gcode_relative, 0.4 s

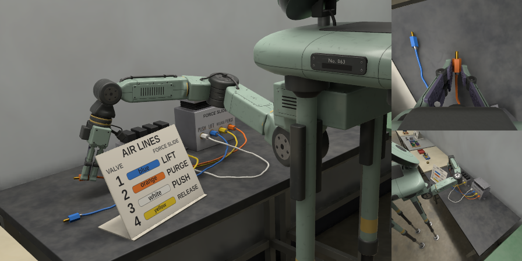R 708 370 77, 9 34 -94, 97 -25 1, 18. Base. Camera -536 954 593, 75 -60 -29, -64 -77 -7

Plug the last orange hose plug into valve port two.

G91 G1 X-23.0 Y-19.2 Z98.5 A11.5 B-3.2 C-8.0 S0.3
